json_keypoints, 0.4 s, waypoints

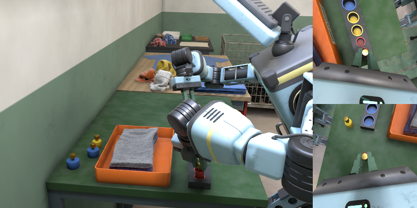R 428 -120 103, -24 45 -86, 88 48 0, 16. L 379 269 66, -21 -45 -87, -90 43 0, 17. Base. Camera 395 1073 530, 13 -93 -33, -99 -15 2
{"right": {"points": [457.3, -173.2, 206.1, 412.5, -128.2, 102.7, 444.4, -110.9, 102.8]}, "left": {"points": [404.8, 322.9, 170.1, 363.0, 276.5, 66.1, 396.0, 260.8, 66.2]}, "base": [0.0, 0.0, 0.000]}

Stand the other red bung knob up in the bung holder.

{"right": {"points": [457.4, -173.3, 206.4, 419.8, -124.4, 102.9, 437.3, -114.9, 103.0]}, "left": {"points": [404.8, 322.9, 158.6, 370.5, 273.0, 54.5, 388.7, 264.4, 54.6]}, "base": [0.0, -0.2, 0.000]}
